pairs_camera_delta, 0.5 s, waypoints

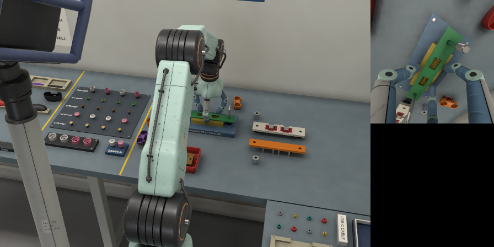R 81 -38 1505, 2 75 67, 22 -65 72, 55, tips 0 -35 146, 30 18 147, -30 18 147. Base. Camera 1002, -2 -76 -65

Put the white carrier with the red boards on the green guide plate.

position x=-1 y=-26 z=-23 rotation rx=+0.1 ry=+0.0 rz=+0.0 grip=+15 thumb thumb_x=+0 thumb_y=-7 thumb_z=+0 index index_x=+7 index_y=+4 index_z=+0 middle middle_x=-7 middle_y=+4 middle_z=+0 | base forward=+0 left=+0 turn_left=+0.0
